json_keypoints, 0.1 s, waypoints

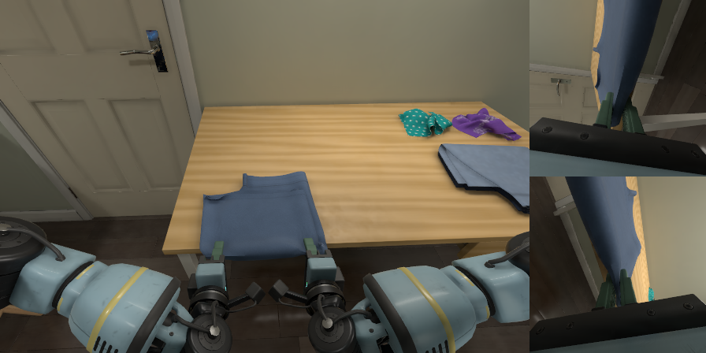R 500 -100 793, 95 3 -31, 31 1 95, 9. L 492 104 788, 95 5 -31, -31 0 -95, 16. Base. Head 0 43. Camera 208 0 1285, 73 0 -68, 0 -100 0
{"right": {"points": [386.4, -104.0, 830.5, 495.8, -100.1, 779.3, 504.8, -99.7, 806.8]}, "left": {"points": [378.1, 97.4, 825.0, 486.5, 103.6, 770.7, 497.7, 103.7, 805.0]}, "base": [0.0, 0.0, 0.000], "head": [0.000, 0.751]}

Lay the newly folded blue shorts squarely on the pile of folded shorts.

{"right": {"points": [388.2, -104.2, 848.4, 497.9, -100.3, 798.2, 505.9, -100.1, 821.9]}, "left": {"points": [379.8, 97.2, 843.1, 488.5, 103.4, 790.5, 497.9, 103.4, 818.2]}, "base": [0.3, 0.1, 0.000], "head": [-0.013, 0.758]}
